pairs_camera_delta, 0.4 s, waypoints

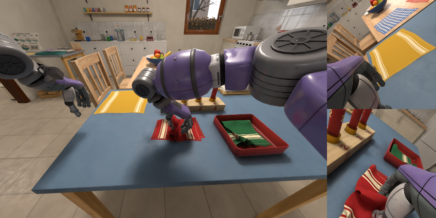R 58 73 456, 1 82 58, 100 -2 2, 24, tips 15 28 124, 21 66 125, 4 67 125, -13 62 122. L -295 -3 410, 0 82 57, 3 57 -82, 40, tips 15 -19 125, 21 -75 125, 4 -74 126, -13 -75 122. Base. Camera 335, 0 -82 -57

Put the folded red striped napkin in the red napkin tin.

R: position x=-2 y=-2 z=-1 rotation rx=-0.1 ry=+0.0 rz=+0.0 grip=-24 thumb thumb_x=+1 thumb_y=+19 thumb_z=-5 index index_x=+0 index_y=-13 index_z=-3 middle middle_x=+0 middle_y=-7 middle_z=-2 ring ring_x=+0 ring_y=-3 ring_z=+0 | L: position x=+0 y=+0 z=+0 grip=+1 thumb thumb_x=+0 thumb_y=+0 thumb_z=+0 index index_x=+0 index_y=+0 index_z=+1 middle middle_x=+0 middle_y=+1 middle_z=+0 ring ring_x=+0 ring_y=+0 ring_z=+0 | base forward=+0 left=+0 turn_left=+0.0
